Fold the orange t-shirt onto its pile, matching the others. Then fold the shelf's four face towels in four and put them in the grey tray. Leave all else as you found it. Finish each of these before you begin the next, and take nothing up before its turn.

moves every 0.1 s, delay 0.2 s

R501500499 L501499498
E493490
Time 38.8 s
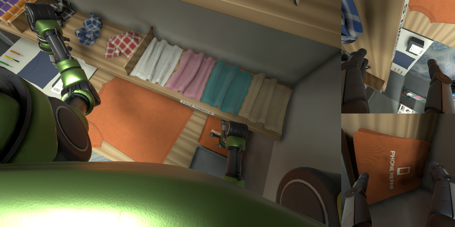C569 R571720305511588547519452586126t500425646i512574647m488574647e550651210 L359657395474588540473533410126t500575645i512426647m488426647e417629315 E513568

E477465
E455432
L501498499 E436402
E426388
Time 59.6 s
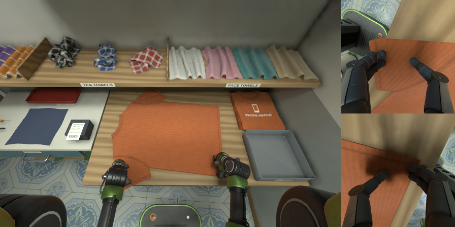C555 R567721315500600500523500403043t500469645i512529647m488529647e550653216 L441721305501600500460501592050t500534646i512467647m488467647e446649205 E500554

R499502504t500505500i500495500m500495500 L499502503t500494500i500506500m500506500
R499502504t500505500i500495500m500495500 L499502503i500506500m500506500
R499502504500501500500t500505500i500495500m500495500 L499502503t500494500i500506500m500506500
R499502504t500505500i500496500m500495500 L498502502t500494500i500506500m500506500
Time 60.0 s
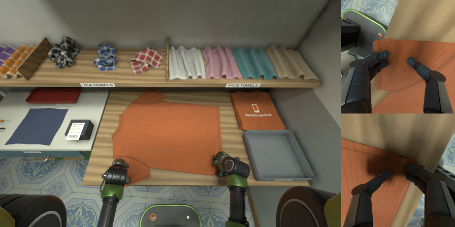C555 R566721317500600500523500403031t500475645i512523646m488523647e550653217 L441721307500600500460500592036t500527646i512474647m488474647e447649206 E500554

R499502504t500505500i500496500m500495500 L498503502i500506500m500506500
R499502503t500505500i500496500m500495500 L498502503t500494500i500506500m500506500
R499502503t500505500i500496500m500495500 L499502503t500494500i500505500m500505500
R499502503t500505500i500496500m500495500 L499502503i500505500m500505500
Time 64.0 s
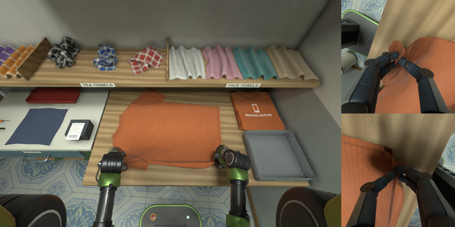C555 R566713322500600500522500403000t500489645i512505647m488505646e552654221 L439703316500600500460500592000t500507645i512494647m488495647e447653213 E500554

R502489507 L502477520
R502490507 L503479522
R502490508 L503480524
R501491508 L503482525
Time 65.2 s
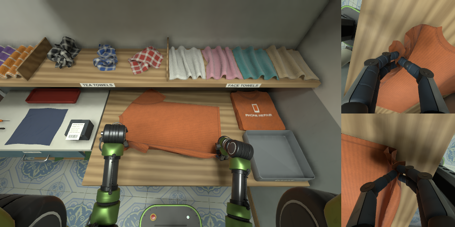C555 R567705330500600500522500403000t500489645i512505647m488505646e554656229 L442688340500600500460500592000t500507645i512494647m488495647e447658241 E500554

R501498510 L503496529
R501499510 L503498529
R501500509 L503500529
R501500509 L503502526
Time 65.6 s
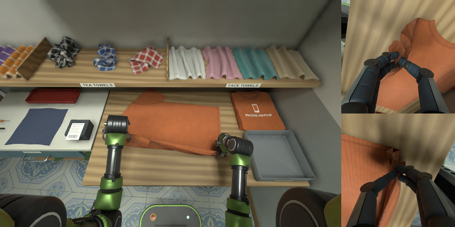C555 R568705334500600500522500403000t500489645i512505647m488505646e555657232 L443686349500600500460500592000t500507645i512494647m488495647e447658251 E500554

R501500508501500500500 L503502523
R501500506 L503502517
R501500503 L502501513
R501500502 L501501507
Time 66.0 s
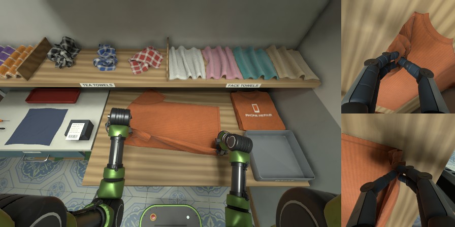C555 R568705336500600500522500403000t500489645i512505647m488505646e555657234 L444687356500600500460500592000t500507645i512494647m488495647e447657257 E500554

hold
hold
hold
hold
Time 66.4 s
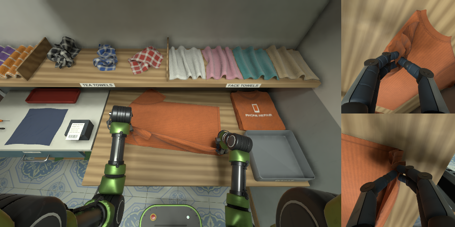C555 R568705337500600500522500403000t500489645i512505647m488505646e555657235 L444688359500600500460500592000t500507645i512494647m488495647e448657260 E500554

hold
R500499498
L500499498
hold
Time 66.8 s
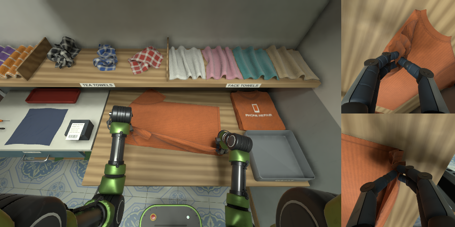C555 R568705337500600500522500403000t500489645i512505647m488505646e555657235 L444688359500600500460500592000t500507645i512494647m488495647e448657260 E500554

hold
R500499499
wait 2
R500499500499500500500 L500500502
R500500502498500500500 L500500506
R501500504497500500500 L501502511
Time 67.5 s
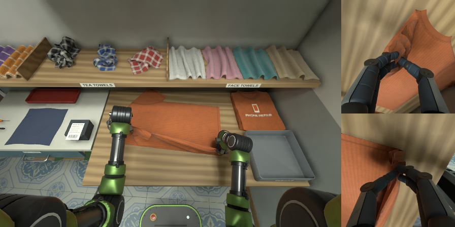C555 R568705337500600500522500403000t500489645i512505647m488505646e555657235 L444688359500600500460500592000t500507645i512494647m488495647e448657260 E500554

R501500505495500500500 L501503516
R501501507494500501500 L502505521
R501503508492500501500 L503507524
R501504509492500501500 L503510525
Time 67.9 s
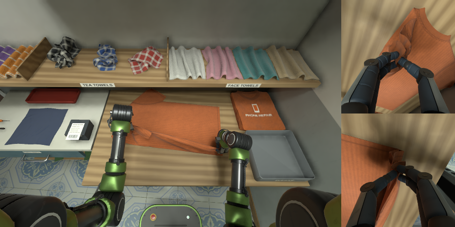C555 R569705338500600496522497403000t500489645i512506647m488505646e556658240 L445689363500600500460500592000t500507645i512494647m488495647e448656264 E500554

R501505509491499501500 L503512524500500499500
R501505509492500501500 L503514523
R501506509492500501500 L502517522
R501508508491500501500 L502519521
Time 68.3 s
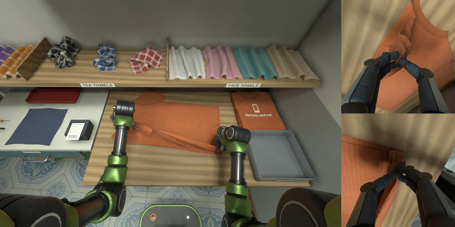C555 R569706341499599488523489403000t500489645i512506647m488505646e557658245 L445691370500600500460500592000t500507645i512494647m488495647e448655269 E500554

R501509507491500501500 L502520520
R501509507491500501500 L503521519
R501510506491500501500 L503523517
R501511505491500501500t500533478i500473484 L502525514
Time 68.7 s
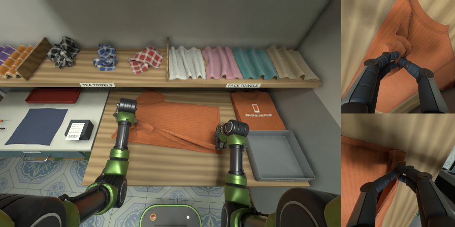C555 R569709343498598479523480405000t500489645i512506647m488505646e559658253 L446697377500600499460501592000t500507645i512494647m488495647e448653275 E500554

R501511505491500501500 L501526512
R501511504491500501500 L501526510
R500511503491500501500 L501526507
R500511502492500501500 L501525505
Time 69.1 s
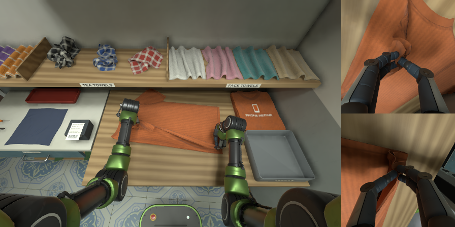C555 R569713345496595468523469408000t500490645i512506647m488505646e560656263 L447706383500600499460501592000t500507645i512494647m488495647e449651281 E500554

R500509501493500501500 L500522503
R501508500495500500500 L500517502
R501505500496500500500 L500513500
L499508500
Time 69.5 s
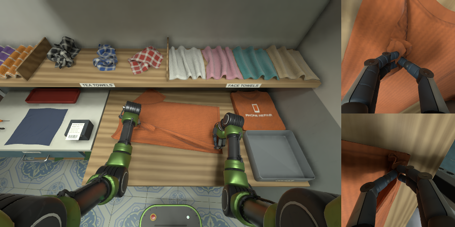C555 R569716346496592460524462411000t500490645i512506647m488506646e561655267 L447714384500600500460501592000t500507645i512494647m488495647e449650282 E500554

R500501499
hold
hold
L500499499
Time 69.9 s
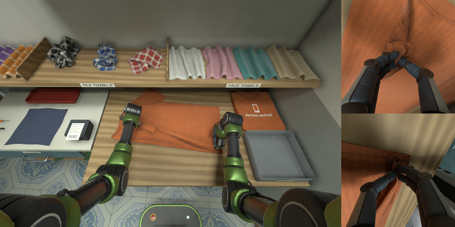C555 R570717346496590457524459412000t500490645i512506647m488506646e562655269 L447717385500600500460500592000t500507645i512494647m488495647e449650283 E500554

hold
L500498498
R500498499501500500500 L500495496
R499495498502500500500 L499490493
R499492497503500500500 L499483489
R499489496504500500500 L498477485
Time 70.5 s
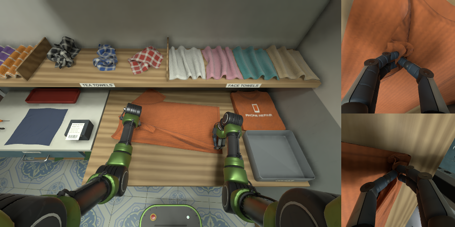C555 R570717346496590457524460412000t500490645i512506647m488506646e561655269 L447716384501600500460500592000t500507645i512494647m488495647e449650282 E500554

R499487495505500499500 L498471480
R499485494506500499500 L497467476
R499485493507500499500 L497467473
R498486492507500500500 L497468471
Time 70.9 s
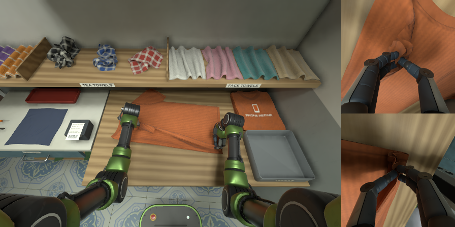C555 R569714345496592462524464410000t500490645i512506647m488506646e561656265 L447708379500600500460500592000t500507645i512494647m488495647e449652276 E500554

R498487492507500500500 L497472471
R498489491507500499500 L497475471
R498491491507500499500 L497479470
R498492490507500499500 L497482470500500501500
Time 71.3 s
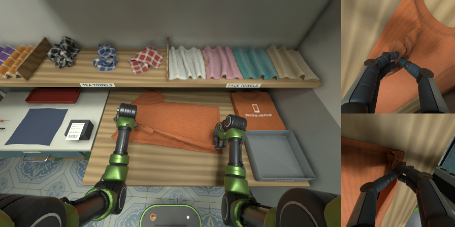C555 R569710343496595470524471407000t500490645i512506647m488505646e560657259 L446699370500600500460500592000t500507645i512494647m488495647e448655268 E500554

R498494490507501499500 L497486470
R499495489507501499500 L497490469
R499497489507500500500 L496494469
R498498488507500500500t500530480i500476485 L496498469
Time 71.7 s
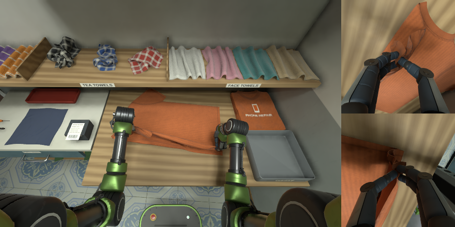C555 R568708341497597477523478405000t500492644i512503646m488505646e558658252 L445694361500600501460499592000t500507645i512494647m488495647e448657260 E500554

R498501488506500500500 L496501468
R498503487506500499500 L496504468
R498504486506500499500 L496507467
R498505485506500499500 L496510467
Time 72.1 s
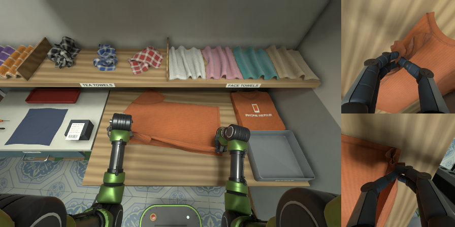C555 R568708337498599484523485404000t500492644i512503646m488505646e557658245 L444694351500600501460499592000t500507645i512494647m488495647e447658250 E500554

R498506483506500499500 L496513466
R498508483507500499500 L496515466
R498510482507500499500 L495519466
R498511482506500499500 L495522466
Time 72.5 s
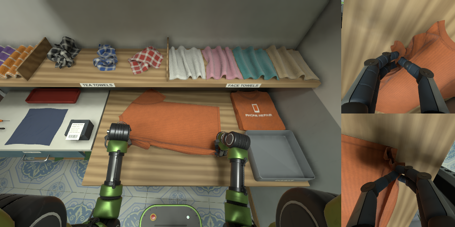C555 R567710333499600491523491403000t500492644i512503646m488504646e556658236 L443698341500600500460500592000t500507645i512494647m488495647e447658240 E500554

R498511483506500499500 L496523468
R498510485505500499500 L496522472
R499509487504500500500 L497518478
R499507490503500500500 L498514484
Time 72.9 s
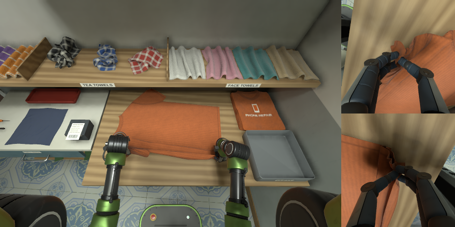C555 R567713328500600497523497403000t500492644i512503646m488504646e554656228 L441705331500600500460500592000t500507645i512494647m488495647e447657229 E500554

R500504495 L499508492
R500501499 L500501501
R501499503499500500500 L501496509
R501497506498500500500 L502493515
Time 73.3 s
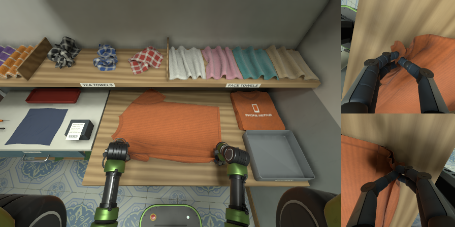C555 R567715326500600500523500403000t500492644i512503646m488504646e553656225 L441708328500600500460499592000t500507645i512494647m488495647e447656225 E500554

R501496508497500500500 L503491521
R501496509496500500500 L504490525
R501496510496500501500 L504490527
R501496510496500501500 L504492528
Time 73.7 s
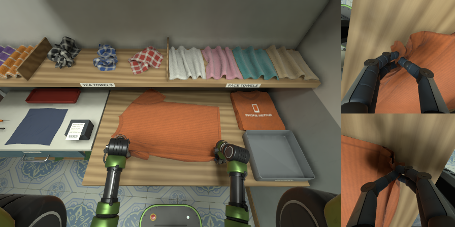C555 R567714328500600497523497403000t500492644i512503646m488504646e554656228 L441706334500600500460500592000t500507645i512494647m488495647e447657231 E500554

R501497510496500501500 L504493529
R501498510496501500500 L503494529
R502498509496500500500 L503496528
R502498509496500500500 L503498528
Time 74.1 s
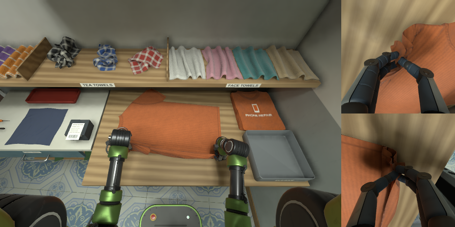C555 R567714331499600492523493403000t500492644i512503646m488504646e555657234 L443704343500600500460500592000t500507645i512494647m488495647e447658241 E500554

R501500509494500501500 L504500529
R501501510493500501500 L504501529
R501502510492500501500 L504503530
R501502510492500501500 L504505530
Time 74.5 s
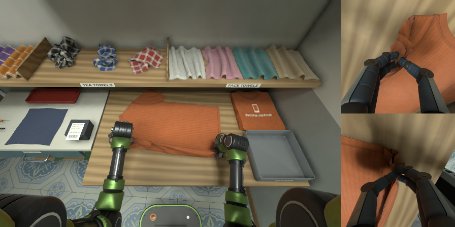C555 R568714334498599486523487403000t500492644i512503646m488504646e556658240 L444704352500600500460500592000t500507645i512494647m488495647e447658250 E500554

R501502510492500501500 L504506529
R501502509492500501500 L504507529
R502503509493500501500 L504508528
R502503509493500501500 L503509527
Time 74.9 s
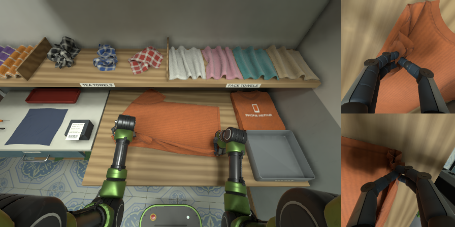C555 R568714337497597477523479405000t500492644i512503646m488505646e558658248 L445706362500600500460500592000t500507645i512494647m488495647e448657259 E500554

R501504509492500501500 L503510526
R501503508491500501500 L503512525
R501504508491500501500 L503514524
R501504507491500501500 L503516523
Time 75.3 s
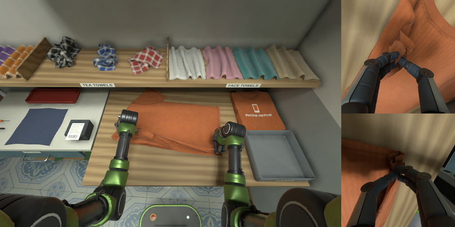C555 R568716340496595469523471407000t500492644i512503646m488505646e559657256 L446709371499600500460500592000t500507645i512494647m488495647e448655268 E500554

R501504506492500501500 L502516520
R501503505493500501500 L502515517
R501502504495500501500 L501512513
R500502502496500501500 L501510509
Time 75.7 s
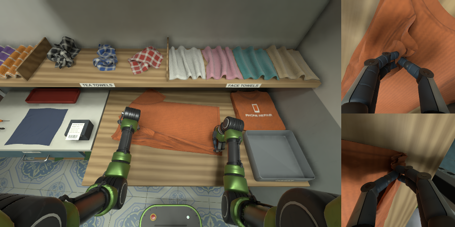C555 R569717342495592460524462410000t500492644i512503646m488505646e561656263 L447714377500600500460500592000t500507645i512494647m488495647e449653275 E500554

R500501502
hold
L500500500
hold
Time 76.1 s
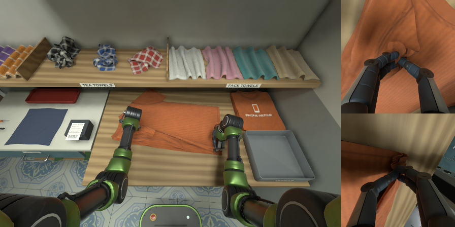C555 R569718343494590457524459412000t500492644i512503646m488505646e561655266 L447717380500600500460500592000t500507645i512494647m488495647e449652277 E500554

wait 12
R500500500500500499500t500526483i500480488m500478487 L500500502t500471480i500524486m500523486
R500500501t500509494i500497496m500495495 L500500504500500499500t500490492i500507494m500506494
R500499502t500487501i500517501m500516500 L500499506t500513499i500486499m500485499
R500499503t500479502i500524501m500523501 L500499507t500522501i500478500m500478500
R500499504t500476503i500526502m500525502 L501498506t500524502i500476501m500476501
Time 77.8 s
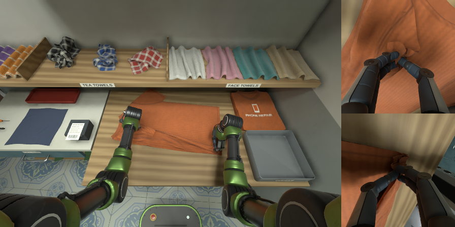C555 R569718344495590457524459412000t500492643i512505645m488506645e561655267 L447717381500600500460500592000t500508644i512494646m488494646e449651279 E500554

R501498504t500486502i500514501m500514501 L501498505t500514501i500485501m500485501
R501497504t500496500i500505500m500505500 L501497504t500505500i500495500m500495500
R501496503 L500496504t500499500
R500495503501500500500t500501500m500499500 L500495503t500499500i500501500m500501500
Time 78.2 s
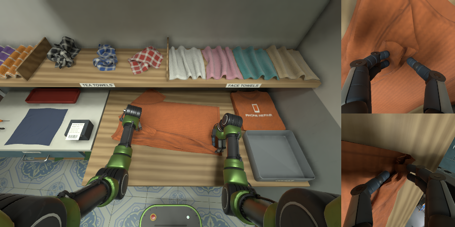C555 R569718345495590457524459412041t500470646i512528647m488529647e561655268 L448717383500600500460500592042t500530645i512471646m488471646e449650281 E500554

R500493503503500500500 L500493503
R500490503505500499500 L500490502
R500487503507500499500 L500486501
R500483502510500498500 L500483500
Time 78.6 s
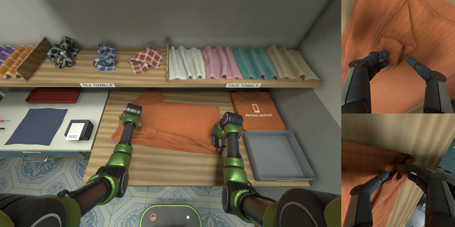C555 R569716346495591458524460411040t500471646i512528647m488528647e561655268 L448716384500600500460500592040t500529645i512472646m488472646e449650282 E500554

R500479502512500498500 L500480499
R500476502515500498500 L500478498
R500475502516500498500 L500476498
R500475502517500498500 L500476497
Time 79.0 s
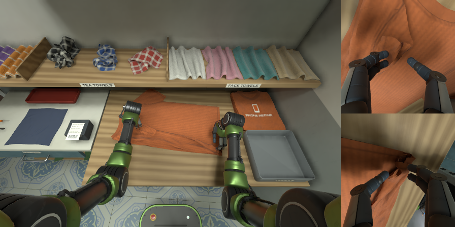C555 R569711348497595468523470407040t500471646i512528647m488528647e560656262 L448710385500600500460500592040t500529645i512472646m488472646e449650282 E500554

R500476502517500498500 L500477497
R500480502515500498500 L499480496
R500484501512500499500 L499483496
R500489500508500499500 L499489497
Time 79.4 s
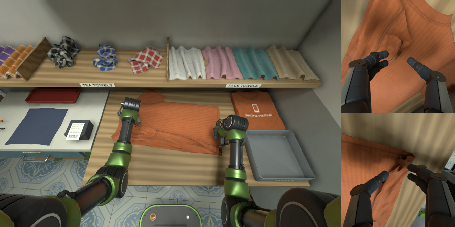C555 R569703349499599486523487403040t500471646i512528647m488528647e559657254 L448703384500600500460500592040t500529645i512472646m488472646e449650281 E500554

R500494500
hold
hold
hold
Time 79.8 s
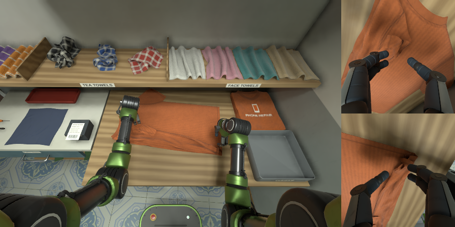C555 R569700350500600495522495403040t500471646i512528647m488528647e558658251 L448700384500600500460500592040t500529645i512472646m488472646e449650281 E500554

hold
R501500495499500500500
R501500491498500501500 L500499499
R502500486497500501500
R502500482497500501500
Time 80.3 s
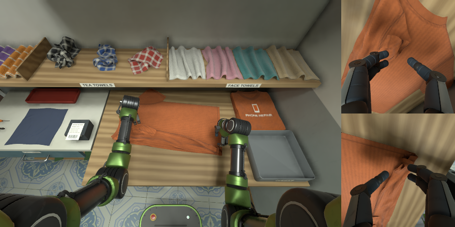C555 R569700349500600494522495403040t500471646i512528647m488528647e558658251 L448700384500600500460500592040t500529645i512472646m488472646e449650281 E500554

R502501477496500501500
R502502473494500501500
R503504471493500501500
R503505472493500501500
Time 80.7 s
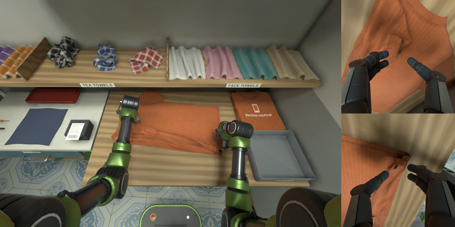C555 R570701343499600490523491403040t500471646i512528647m488528647e558658247 L448700384500600500460500592040t500529645i512472646m488472646e449650281 E500554

R503506474493500501500
R502507475493500501500
R502508478493500501500
R502509479493500501500
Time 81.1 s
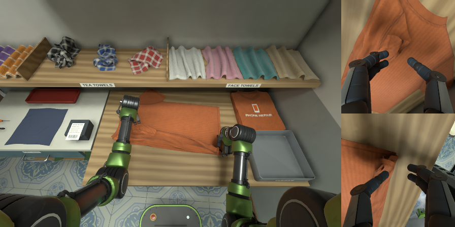C555 R571703334498598483523484404040t500471646i512528647m488528647e557658244 L448700384500600500460500592040t500529645i512472646m488472646e449650281 E500554

R502509481493500501500
R501510483493500501500
R501511485494500501500
R501513487495500500500
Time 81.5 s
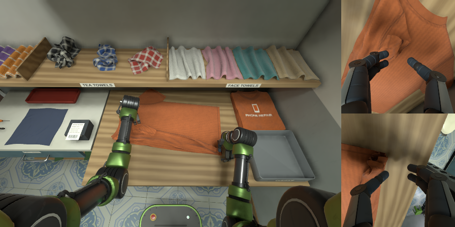C555 R572706328496597475523476406040t500471646i512528647m488528647e556658242 L448700384500600500460500592040t500529645i512472646m488472646e449650281 E500554

R501518488
R501521490498500500500
R500522492
R500520495
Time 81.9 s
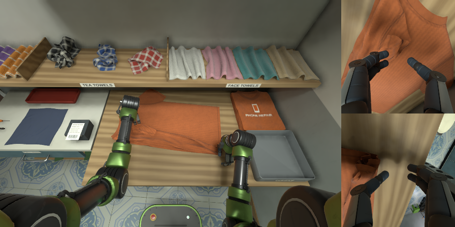C555 R572711324496596471523472407040t500471646i512528647m488528647e556658240 L448700384500600500460500592040t500529645i512472646m488472646e449650281 E500554

R502515503
R503510512
R504505520
R505502524
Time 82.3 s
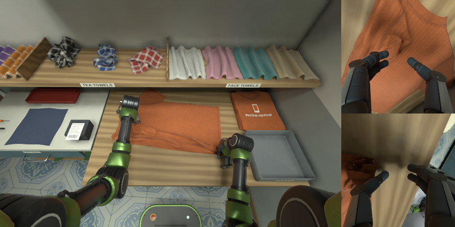C555 R573717324496595470523472407040t500471646i512528647m488528647e556658241 L448700384500600500460500592040t500529645i512472646m488472646e449650281 E500554

R505501525
R504500524
R504500524
R504500523
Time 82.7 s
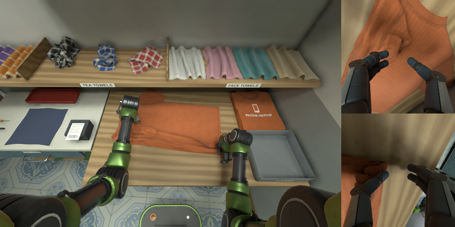C555 R574718332496595470523472407040t500471646i512528647m488528647e558658249 L448700384500600500460500592040t500529645i512472646m488472646e449650281 E500554

R504500524
R503500523
R504499524
R504499525
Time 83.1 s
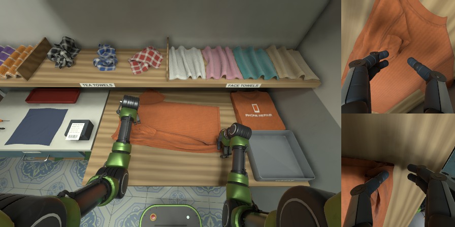C555 R575718339496595470523472407040t500471646i512528647m488528647e560657255 L448700384500600500460500592040t500529645i512472646m488472646e449650281 E500554

R504499525
R504499525
R504498522
R503496519
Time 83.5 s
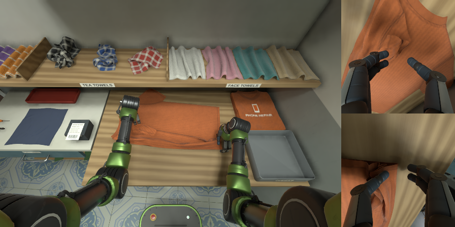C555 R577718348496595470523472407040t500471646i512528647m488528647e562656264 L448700384500600500460500592040t500529645i512472646m488472646e449650281 E500554

R502489515501500500500
R502482512503500500500
R501477508506500499500
R501476506508500499500
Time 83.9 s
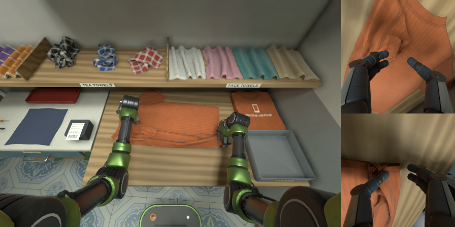C555 R577715354496596471523472407040t500471646i512528647m488528647e563654269 L448700383500600500460500592040t500529645i512472646m488472646e449650281 E500554

R500476504510500499500
R500476503510500499500
R500477502510500499500
R500479502509500499500
